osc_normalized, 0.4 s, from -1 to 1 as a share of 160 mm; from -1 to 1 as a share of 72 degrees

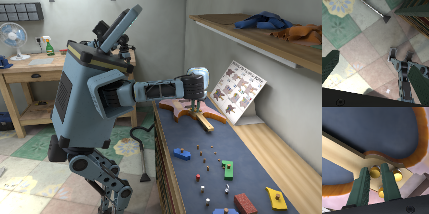R 538 -219 75, 1 -1 -100, -50 86 -1, 19. L 374 415 191, 1 0 -100, -2 -100 0, 110. Base. Camera -233 -1136 711, 45 77 -46, 86 -51 -2

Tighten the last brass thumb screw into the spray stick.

[0.005, 0.005, 0.005, 0.008, -0.004, -0.675, 0.78, 0.000, 0.000, 0.000, 0.000, 0.000, 0.000, -1.00, 0.000, 0.000, 0.000]
